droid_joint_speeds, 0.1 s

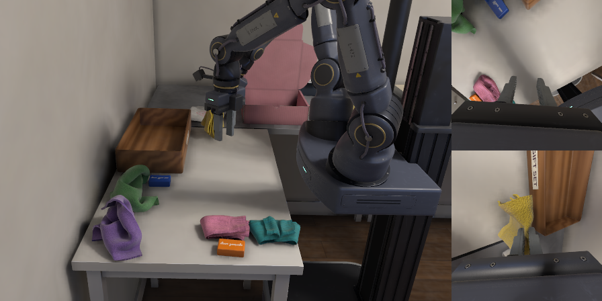R joints 44 13 31 128 -75 16 -42, 436 -307 903, 51 -1 -86, 86 0 51, 8. L joints -26 27 -4 106 -20 57 -5, 413 88 943, 0 0 -100, -65 -76 0, 38. Torso joints 481. Base. Camera 440 1113 1371, -3 -91 -42, -100 2 3

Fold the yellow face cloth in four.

[0.27, 0.02, 0.19, 0.16, -1.81, -0.11, 1.75, 0.95, 0.00, 0.00, 0.00, 0.00, 0.00, 0.00, 0.00, 0.66, 0.000, 0.000, 0.000, 0.00]
